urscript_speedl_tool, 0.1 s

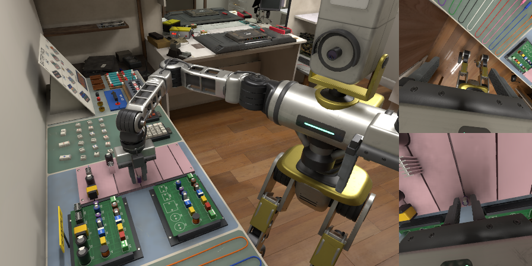R -188 621 649, 0 100 0, 91 0 40, 23. L 265 313 274, 0 100 0, -75 0 66, 110. Base. Camera 639, 0 57 82, 100 0 0

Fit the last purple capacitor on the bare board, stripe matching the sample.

speedl(in_tool([0.000, 0.000, 0.000, 0.00, 0.00, 0.00]), a=5) # right
rq_move(254) # right
speedl(in_tool([0.000, 0.000, 0.000, 0.00, 0.00, 0.00]), a=5) # left
rq_move(0) # left
set_base([0.000, 0.000, 0.00])
